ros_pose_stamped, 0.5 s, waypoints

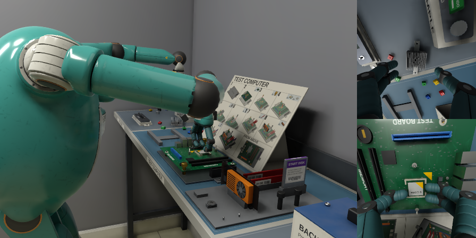R 474 -73 884, 0 0 -100, 0 100 0, 31, tips 0 -25 130, 12 23 131, -12 23 131. L 554 397 938, -1 1 -100, 94 -33 -1, 75, tips 0 47 145, 12 -46 146, -12 -46 147. Base. Camera 45 -966 1223, 35 91 -23, 94 -35 2
right_pose: {position: {x: 0.4745, y: -0.0734, z: 0.8842}, orientation: {x: 0.000, y: -1.000, z: 0.000, w: 0.001}}
right_gripper: {position: 0.0310}
right_thumb: {thumb_x: 0.0000, thumb_y: -0.0247, thumb_z: 0.1300}
right_index: {index_x: 0.0115, index_y: 0.0234, index_z: 0.1309}
right_middle: {middle_x: -0.0115, middle_y: 0.0234, middle_z: 0.1308}
left_pose: {position: {x: 0.5544, y: 0.3967, z: 0.9383}, orientation: {x: -0.817, y: -0.577, z: 0.000, w: 0.006}}
left_gripper: {position: 0.0754}
left_thumb: {thumb_x: 0.0000, thumb_y: 0.0467, thumb_z: 0.1455}
left_index: {index_x: 0.0115, index_y: -0.0460, index_z: 0.1465}
left_middle: {middle_x: -0.0115, middle_y: -0.0456, middle_z: 0.1470}
base: {forward: 0.0000, left: 0.0000, turn_left: 0.000}

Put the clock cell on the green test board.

right_pose: {position: {x: 0.4745, y: -0.0733, z: 0.8898}, orientation: {x: 0.000, y: -1.000, z: 0.001, w: 0.002}}
right_gripper: {position: 0.0314}
right_thumb: {thumb_x: 0.0000, thumb_y: -0.0246, thumb_z: 0.1300}
right_index: {index_x: 0.0115, index_y: 0.0235, index_z: 0.1308}
right_middle: {middle_x: -0.0115, middle_y: 0.0235, middle_z: 0.1307}
left_pose: {position: {x: 0.5544, y: 0.3967, z: 0.9382}, orientation: {x: -0.817, y: -0.577, z: 0.000, w: 0.006}}
left_gripper: {position: 0.0758}
left_thumb: {thumb_x: 0.0000, thumb_y: 0.0465, thumb_z: 0.1454}
left_index: {index_x: 0.0115, index_y: -0.0454, index_z: 0.1469}
left_middle: {middle_x: -0.0115, middle_y: -0.0455, middle_z: 0.1469}
